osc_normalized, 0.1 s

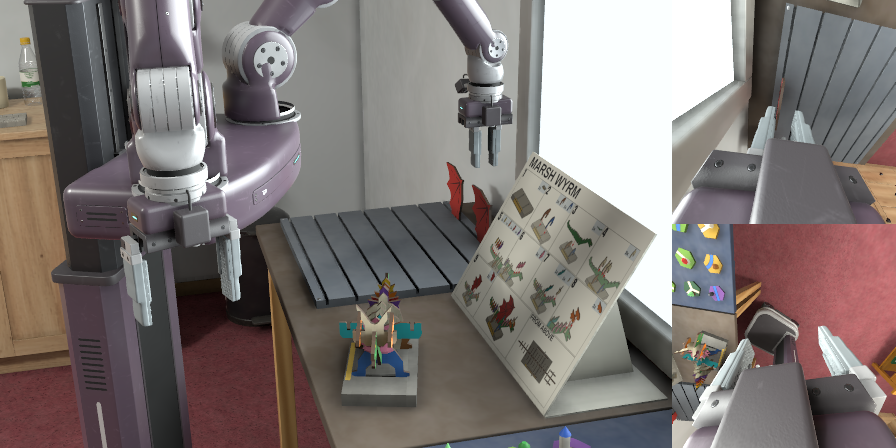R 166 -439 288, 0 0 -100, -71 -71 0, 94. L 419 470 184, 0 -1 -100, -91 -41 0, 26. Base. Camera 553 -1306 719, -23 91 -35, 97 23 -4

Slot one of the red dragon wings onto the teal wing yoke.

[0.002, 0.002, 0.000, 0.000, 0.000, 0.000, -1.00, 0.004, 0.014, -0.089, 0.000, 0.000, 0.000, 0.45, 0.000, 0.000, 0.000]
